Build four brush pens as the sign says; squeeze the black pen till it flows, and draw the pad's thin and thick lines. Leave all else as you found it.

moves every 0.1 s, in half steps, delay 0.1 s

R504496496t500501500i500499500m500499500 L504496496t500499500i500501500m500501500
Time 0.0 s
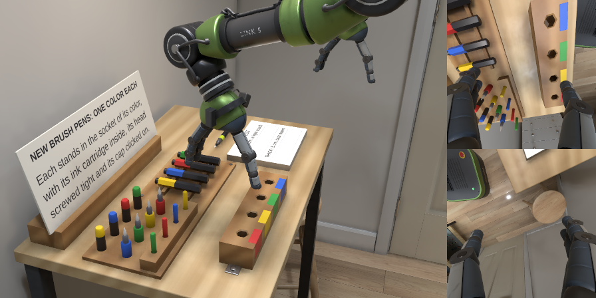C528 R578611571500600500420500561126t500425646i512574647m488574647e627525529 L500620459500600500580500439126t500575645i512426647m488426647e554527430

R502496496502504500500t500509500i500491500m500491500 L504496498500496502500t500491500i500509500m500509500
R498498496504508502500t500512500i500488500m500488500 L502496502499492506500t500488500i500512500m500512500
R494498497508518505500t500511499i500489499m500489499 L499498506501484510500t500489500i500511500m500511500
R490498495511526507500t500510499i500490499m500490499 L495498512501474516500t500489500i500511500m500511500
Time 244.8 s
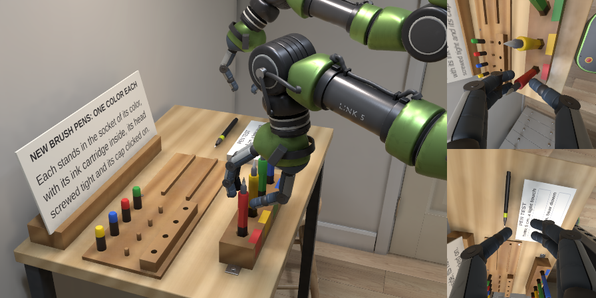C528 R513610540500600500600500493030t500476645i512523647m488523646e598561486 L510615430453587512584548477023t500521645i512481646m488480646e581561365

L494496503510380451500
L492496501523384444500
L492496497535386445500
L493496493544388452500
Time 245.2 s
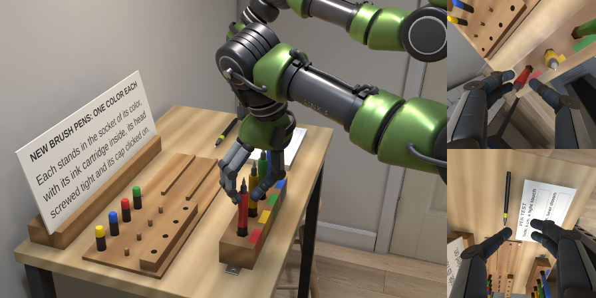C528 R512610540500600499600500493030t500476645i512523647m488523646e598561486 L509615431483598490581519555023t500521645i512481646m488480646e573562373

L497496492543384468500
L499496494534380481500t500497500i500503500m500504500
L502498496521384494500t500496500i500504500
L502498498510396499500m500504500
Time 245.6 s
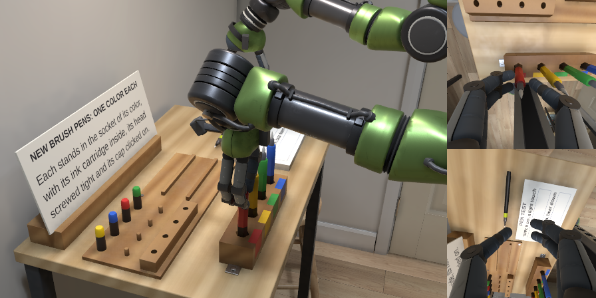C528 R512610540500600500600500493030t500476645i512523647m488523646e598561486 L509614430503599511523489597021t500520645i512482646m488481646e583561368

L502500500504420502500t500496500i500504500m500504500
L500500500500444502500t500496500i500504500m500504500
L500500500500470502500i500504500m500504500
Lt500496500i500504500m500504500
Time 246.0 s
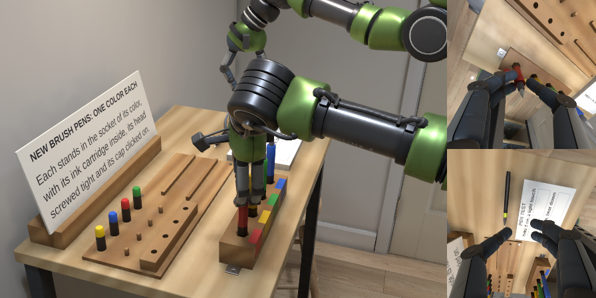C528 R513610540500600499600500493030t500476645i512523647m488523646e598561486 L509614430497599514475486596011t500515645i512486646m488486646e590560363

L502500498t500501500i500504500m500505500
L504500498500500502500t500499500i500501500m500501500
Lt500492497i500505498m500506498
Lt500483492i500510495m500510495
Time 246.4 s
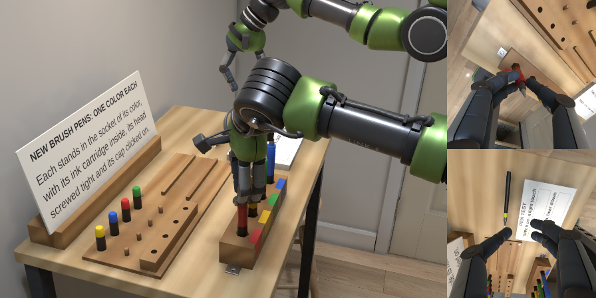C528 R512610540500600500600500493030t500476645i512523647m488523646e598561486 L509614430496599514473486595009t500515646i512489647m488488647e591560363

Lt500479489i500514493m500515492
Lt500482491m500515493
L500498498500502500500t500482491i500514494
L502500498500514500500
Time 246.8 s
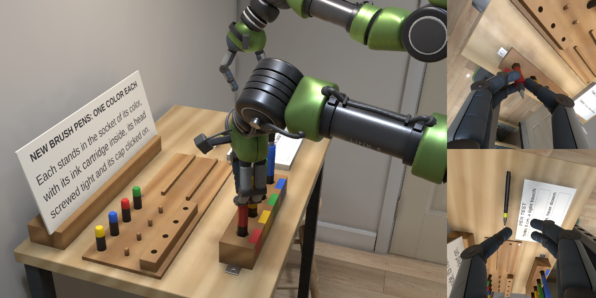C528 R512610540500600500600500493030t500476645i512523647m488523646e598561486 L509615430496599513473486595005t500512644i512490646m488489646e591560363

L502500498500528500500
L504500500500538500500
L502500500500542500500
L502500500502544500500
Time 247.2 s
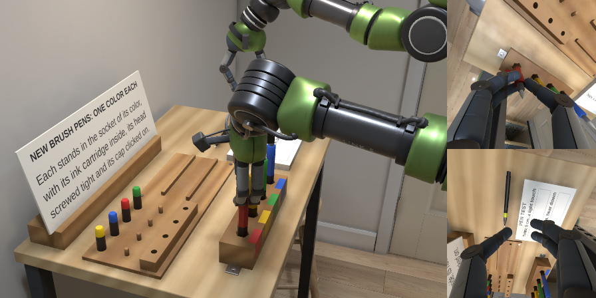C528 R513610540500600500600500493030t500476645i512523647m488523646e598561486 L509615430498599513490487599005t500512644i512490646m488489646e588561365

L502500498502544500500
L502500498502542500500
L502500498500542500500
L502498500500542498500
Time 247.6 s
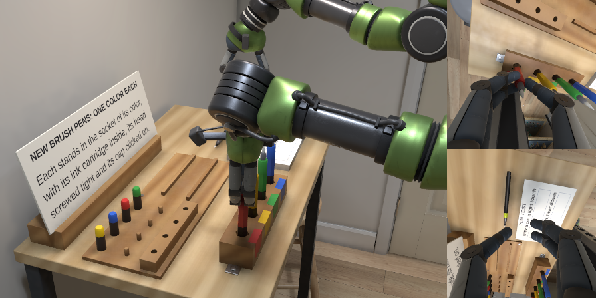C528 R512610540500600500600500493030t500476645i512523647m488523646e598561486 L509615430502599513516486598005t500512644i512490646m488489646e583561368

L502498500500542498500
L502498500500534500500
L502498498502524500500
L502498498502516500500
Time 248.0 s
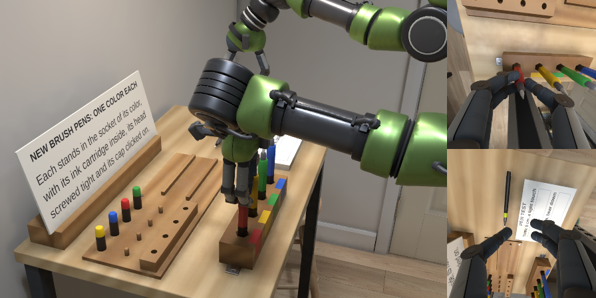C528 R512610540500600500600500493030t500476645i512523647m488523646e598561486 L509615430505599512537487592005t500512644i512489646m488489646e578562371

L502498498500514500500
L502498500500514500500
L502498500500516500500
L502498498500500500500
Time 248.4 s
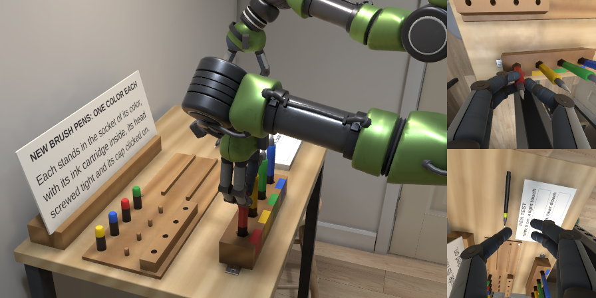C528 R513610540500600500600500493030t500476645i512523647m488523646e598561486 L509615430506599511547487587005t500512644i512489646m488490646e576562372

hold
hold
hold
hold
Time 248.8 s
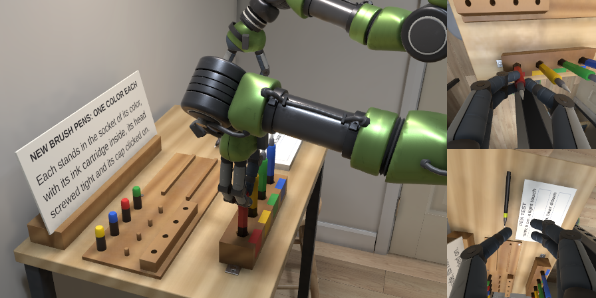C528 R513610540500600499600500493030t500476645i512523647m488523646e598561486 L509615430506599511546487588005t500512644i512489646m488490646e576562372

Lt500485493i500513495m500512495
Lt500494497i500506498m500505498
Lt500501500i500499500m500499500
Lt500502500i500498500m500498500
Lt500502500i500497500m500497500
Lt500503500i500496500m500496500
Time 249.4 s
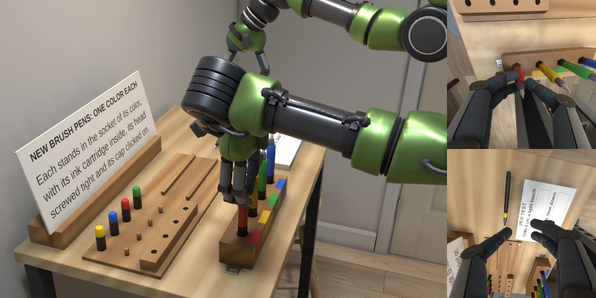C528 R513610540500600500600500493030t500476645i512523647m488523646e598561486 L509615430506599511546487588010t500515644i512487646m488488646e576562372

Lt500507500i500493500m500492500
Lt500506501i500493501
Lm500495501
Lt500502501
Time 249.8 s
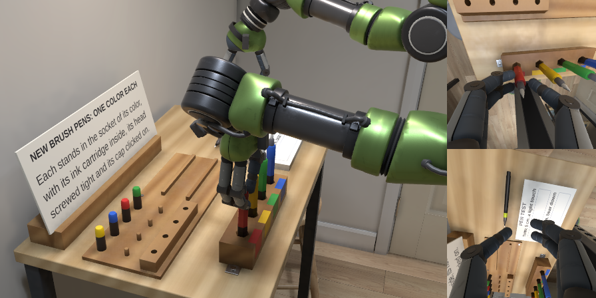C528 R512610540500600499600500493030t500476645i512523647m488523646e598561486 L509615430506599511546487588024t500521645i512479647m488480646e576562372

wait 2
L500482498
L500462498t500499500i500501500m500501500
L496428498500498500500
L488410501498494500500
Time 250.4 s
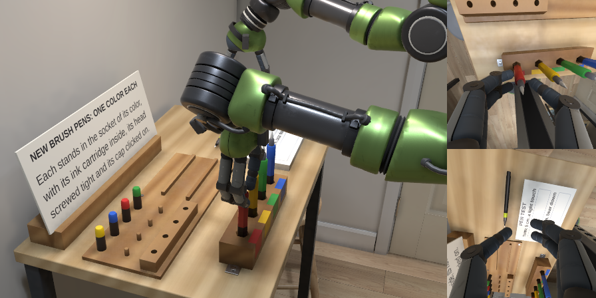C528 R512610540500600499600500493030t500476645i512523647m488523646e598561486 L509611430506599511546487588024t500521646i512479647m488480647e576562372

L455440514496482502500
L421492531492468501500
L398534543488458501500
L391548547488456501500
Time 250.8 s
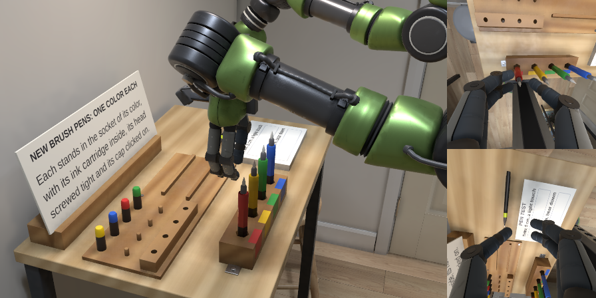C528 R513610540500600500600500493030t500476645i512523647m488523646e598561486 L500603433504600509534490594023t500521645i512480647m488480647e566562376

L391554547488456503500
L392556545488456503500
L392556545488454503500
L392554545488454503500
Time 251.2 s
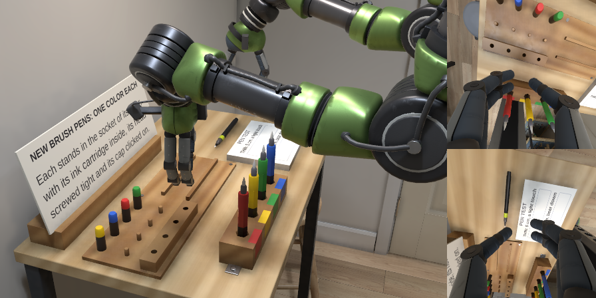C528 R512610540500600500600500493030t500476645i512523647m488523646e598561486 L479613442503600501507499600023t500521645i512480647m488480647e551559384

L394554545488456505500
L398552541488460505500
L419542533490468503500
L444528523494476503500
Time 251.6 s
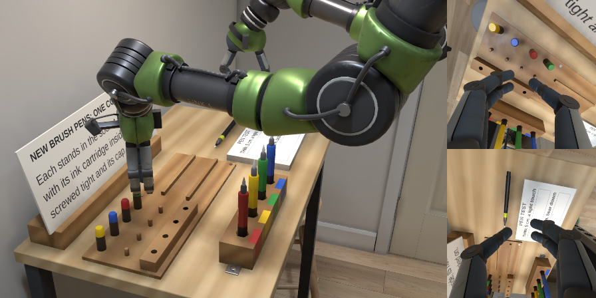C528 R513610540500600500600500493030t500476645i512523647m488523646e598561486 L462621448503600494483506598023t500521645i512480647m488480647e539553392

L473514510
L492506501
L500500498
hold
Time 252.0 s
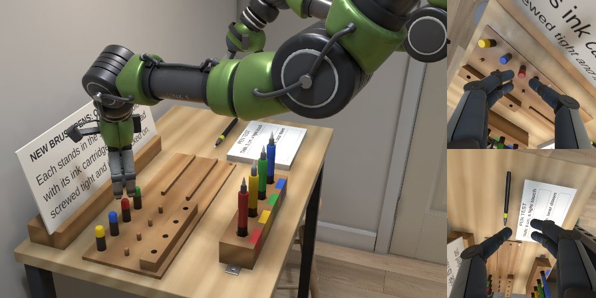C528 R512610540500600499600500493030t500476645i512523647m488523646e598561486 L454625452503600492472509596023t500521645i512480647m488480647e531549397

hold
hold
hold
hold
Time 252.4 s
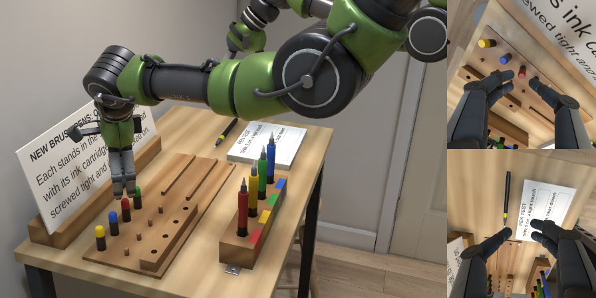C528 R513610540500600499600500493030t500476645i512523647m488523646e598561486 L454625452502600492472509596023t500521645i512480647m488480647e531549397

hold
hold
L502510498
L502522498
